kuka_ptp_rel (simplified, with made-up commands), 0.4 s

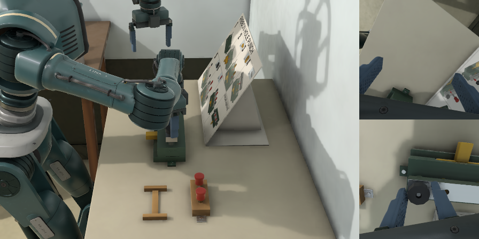R joints 77 23 -95 107 -105 84 66, 380 -39 898, 0 0 -100, -32 95 0, 38. L joints 92 85 -94 129 89 -88 -26, 323 338 992, -1 0 -100, 94 34 -1, 110. Torso joints 436. Base. Camera 356 -1261 1673, 3 85 -52, 100 -4 0

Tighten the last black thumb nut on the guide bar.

R: PTP_REL {A1 3.36, A2 -0.44, A3 -3.69, A4 -0.03, A5 2.18, A6 -3.06, A7 -47.08}
L: PTP_REL {A1 0.04, A2 0.00, A3 0.03, A4 0.01, A5 0.04, A6 -0.05, A7 0.01}
